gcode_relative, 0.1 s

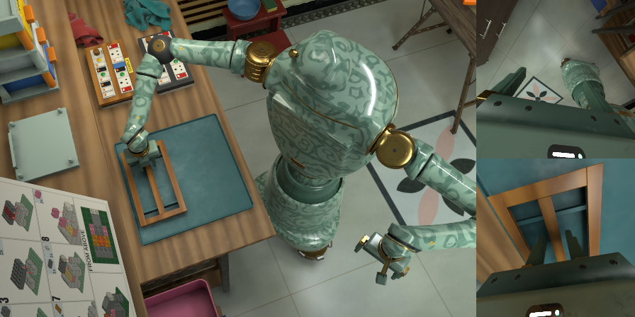R 480 -424 803, -2 2 -100, -86 51 3, 38. L 329 379 987, 0 0 -100, 0 -100 0, 110. Base. Camera 823 264 2214, -36 -29 -89, -64 77 1

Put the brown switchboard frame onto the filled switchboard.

T1 G91 G1 X0.4 Y-0.2 Z0.0 A0.3 B-0.3 C0.0 S11.7
